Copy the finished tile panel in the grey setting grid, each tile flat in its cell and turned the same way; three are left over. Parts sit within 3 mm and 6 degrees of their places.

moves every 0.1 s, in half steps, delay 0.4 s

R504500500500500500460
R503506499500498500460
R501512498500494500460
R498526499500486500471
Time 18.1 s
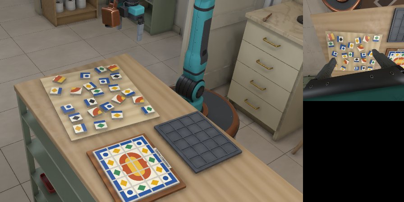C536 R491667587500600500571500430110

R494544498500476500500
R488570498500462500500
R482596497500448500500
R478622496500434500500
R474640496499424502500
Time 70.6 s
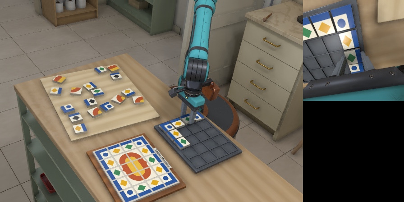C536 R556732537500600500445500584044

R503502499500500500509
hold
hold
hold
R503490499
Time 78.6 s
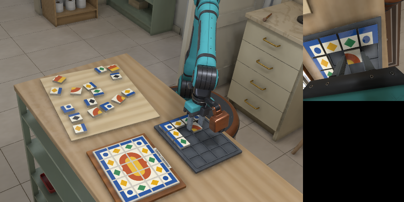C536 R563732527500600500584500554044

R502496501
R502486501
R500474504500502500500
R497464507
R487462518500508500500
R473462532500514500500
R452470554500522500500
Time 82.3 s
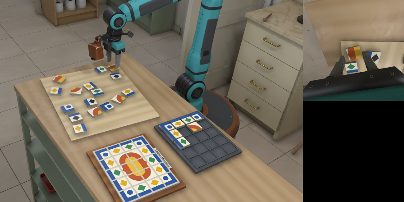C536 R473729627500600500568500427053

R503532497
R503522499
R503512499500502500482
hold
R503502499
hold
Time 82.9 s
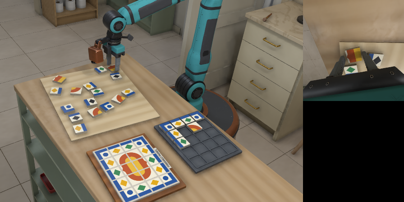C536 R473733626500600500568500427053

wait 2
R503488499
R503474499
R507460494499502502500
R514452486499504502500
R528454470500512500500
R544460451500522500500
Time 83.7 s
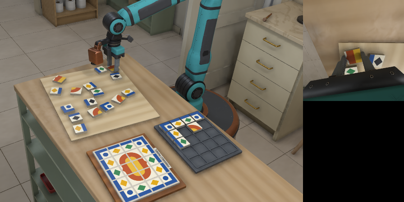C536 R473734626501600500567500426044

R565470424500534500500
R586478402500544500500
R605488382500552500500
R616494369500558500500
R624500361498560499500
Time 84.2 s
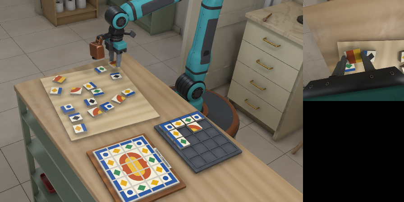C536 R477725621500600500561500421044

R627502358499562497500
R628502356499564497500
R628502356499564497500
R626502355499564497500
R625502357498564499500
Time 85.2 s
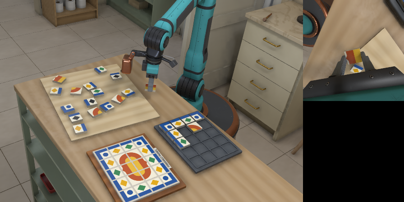C536 R522722569499600501485501401044

R625506357499564497500
R618512365499560497500
R610516375499556497500
R593522396499546497500
R574524417499536497500
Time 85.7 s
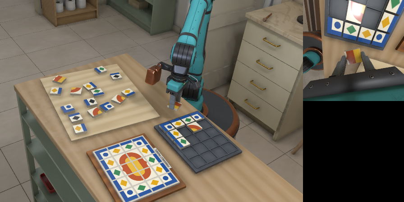C536 R547722541499600501444500417044

R550524442499526497500
R531520463498516499500
R516514480
hold
hold
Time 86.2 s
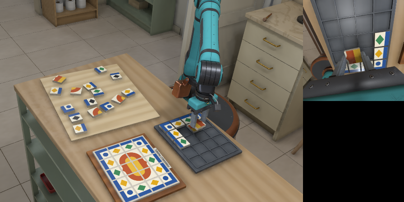C536 R567726519500600500419500441044

R503502499
hold
hold
hold
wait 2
R503512499
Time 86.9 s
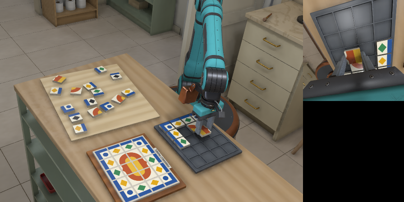C536 R569728516500600500416500445044

R503524499
R503530499
R502528501
R502520501
R502514501
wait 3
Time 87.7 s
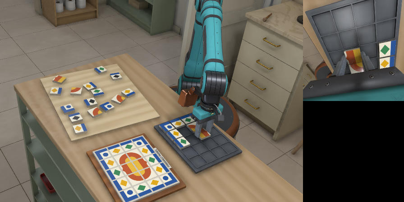C536 R569732516500600500416500445044

R503504499500502500510
R503502499500502500509
hold
hold
R502500501
R502490501
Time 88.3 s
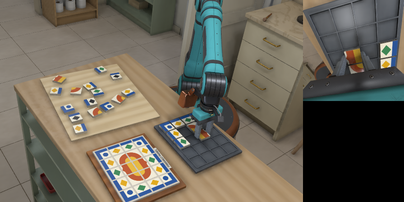C536 R569733516500600500416500446054

R502480501
R497466503
R487462506
R466462515502504501500
R445466526502506501500
R415474538502512501500
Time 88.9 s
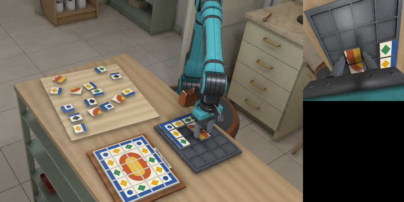C536 R569731516500600500416500446053

R389480550500514500500
R365490562500518500500
R350496569500518500500
R339500574499520502500
R335502574501520503500
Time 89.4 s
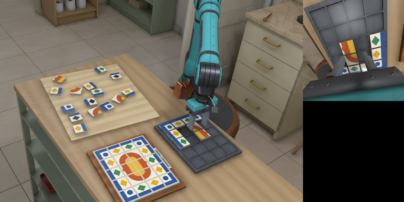C536 R559723520500600500414500449053

R334502576501520503500
R334502576501520503500
R334502576501520503500
R334502576501520503500
R334502576501520503500
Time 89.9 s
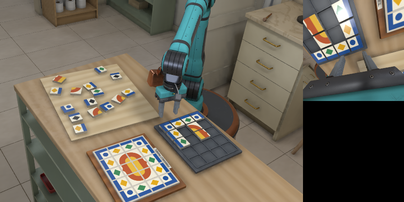C536 R528722534501600500408501461053

R332502575501520503500
R332502575501522503500
R332500575501522503500
R334502576499522502500
R334506576499520502500
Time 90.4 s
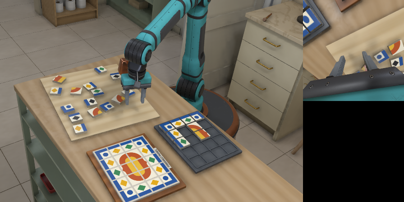C536 R495723549501600500403501474053

R342510573501518503500
R355516567502518501500
R379520554502516501500
R405524543501512503500
R435522529501508503500
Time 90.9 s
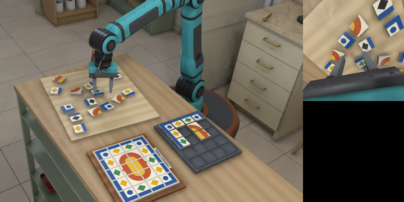C536 R461723564501600499401501488053

R459520519
R479516509
R492512503
R500508500
hold
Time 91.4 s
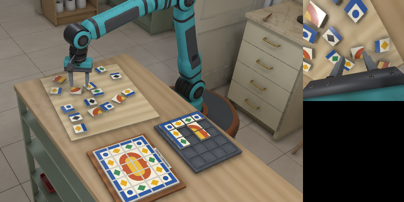C536 R440727574501600500400501497053

hold
hold
hold
hold
hold
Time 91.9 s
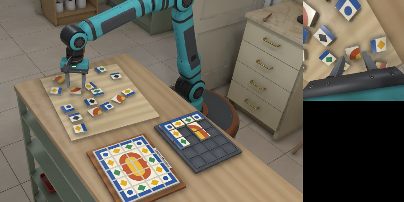C536 R437729574500600500400500497053

hold
hold
R504514500
R504526500
R504534500
R503532499
R503520499
R503512499500502500482
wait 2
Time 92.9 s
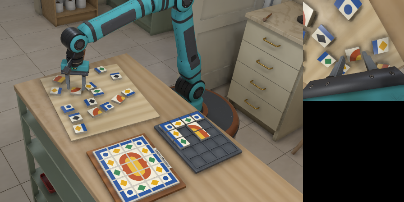C536 R438732574500600500400500497053

hold
hold
hold
hold
hold
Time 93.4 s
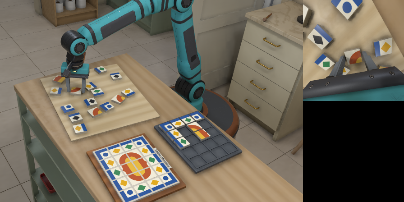C536 R438734574500600500400500498053

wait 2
R502488501
R504474500
R510458497500498500500
R518452492
R534452483500496500500
R557458473500494500500
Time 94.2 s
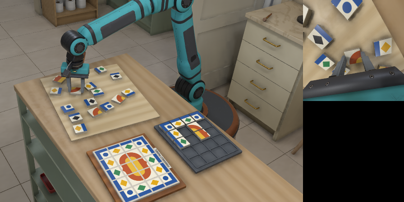C536 R438733574500600500400500498044

R587468458500490500500
R611478444500488500500
R634488433500484500500
R651494425500484500500
R658498421498482499500
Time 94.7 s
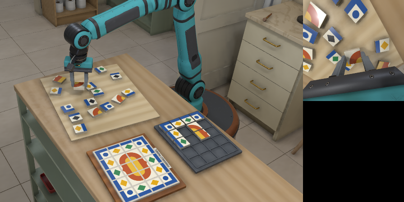C536 R445724571500600500400500495044

R664500419498482499500
R664502419499480497500
R664502419501482498500
R664502419501482498500
R664502419498482499500
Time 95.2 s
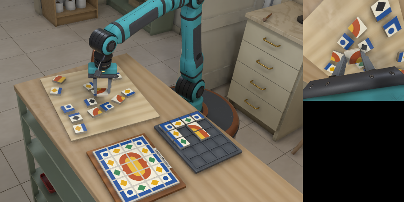C536 R474722556499600500401499484044

R664502417498480499500
R662502416499480497500
R662502416499482497500
R662502418499482497500
R664502419499482497500
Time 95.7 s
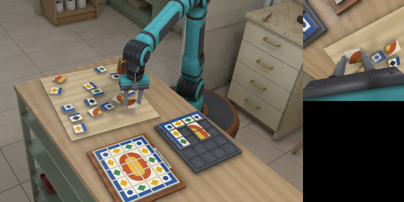C536 R506722541499600500404499472044

R664502419501482498500
R664504417501482498500
R662506418500482500500
R654512422498482499500
R643516428498484499500
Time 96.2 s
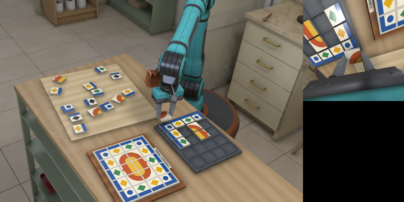C536 R538722525500600500409500460044

R620520439499486497500
R596524451499488497500
R567522465
R542520480
R523514490500498500500
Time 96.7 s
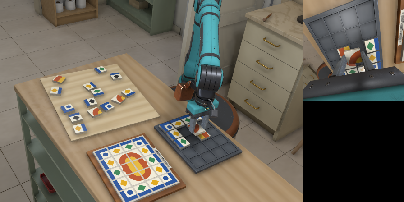C536 R568724510499600500414499449044

hold
hold
hold
hold
hold
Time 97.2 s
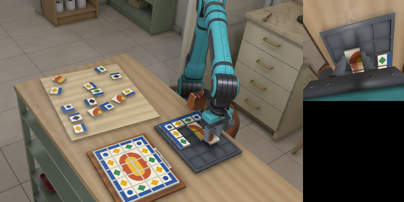C536 R576727506500600500416500446044

hold
R501502498
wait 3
R502502501
hold
hold
R503514499
R503524499
R503530499
R502528501
R502520501
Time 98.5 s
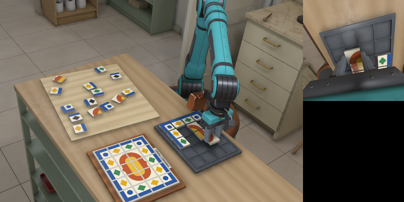C536 R576727505500600500416500446044

R502514501
hold
hold
hold
R503504499500500500510
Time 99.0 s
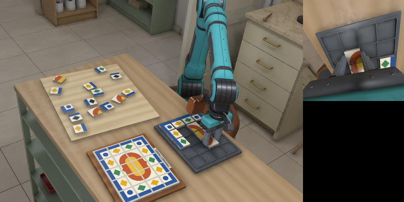C536 R576732505500600500416500446044

R503504499500500500509
hold
hold
R502498501
R502490501
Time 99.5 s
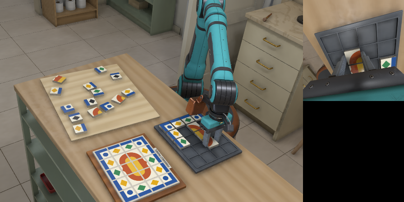C536 R576733505500600500416500446054

R502478501
R497468503
R488462508
R471462519500498500500
R454466532
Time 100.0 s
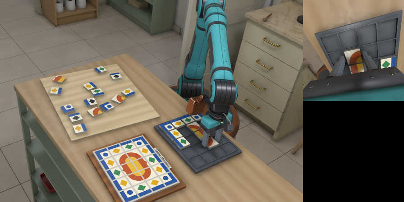C536 R576731506500600500416500446053

R428472548
R406480563500496500500
R383490577
R368496587501494503500
R361500590501496503500
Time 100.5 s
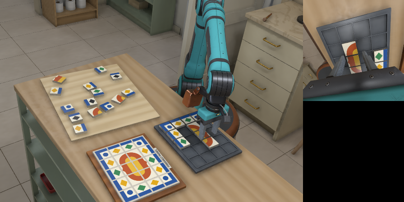C536 R570724510500600500416500445053

R358502592501496503500
R358502592499496502500
R357502593501496503500
R357502593501494503500
R357500595
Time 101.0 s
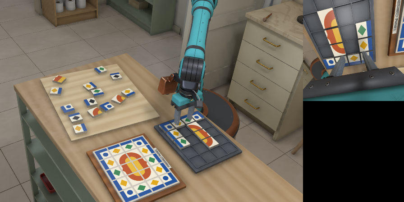C536 R544722526501600500418500443053

R357502593502496501500
R357500595502496501500
R357502593501496503500
R357502593501494503500
R357502593
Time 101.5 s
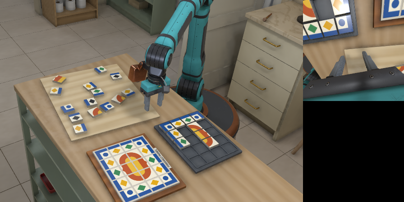C536 R515723545501600500420500440053

R357502593501494503500
R355502595
R357504593501496503500
R363508589501496503500
R375514581
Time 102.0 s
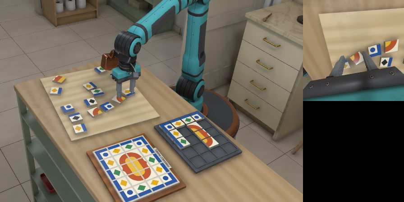C536 R486723563501600500422500437053

R395520569501496503500
R417524554
R443524538
R465520523
R483516511
